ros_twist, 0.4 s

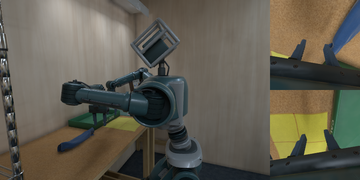R 412 -244 97, 0 4 -100, 100 5 0, 48. L 398 -25 96, 0 -5 -100, 100 5 0, 49. Base. Camera -36 836 434, 24 -96 -14, -97 -24 -2

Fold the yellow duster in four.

right_twist: {linear: {x: 0.000, y: 0.000, z: 0.000}, angular: {x: 0.00, y: 0.00, z: 0.00}}
right_gripper: {position: 0.049}
left_twist: {linear: {x: 0.000, y: 0.000, z: 0.000}, angular: {x: 0.00, y: 0.00, z: 0.00}}
left_gripper: {position: 0.049}
cmd_vel: {linear: {x: -0.045, y: -0.112}, angular: {z: -0.232}}
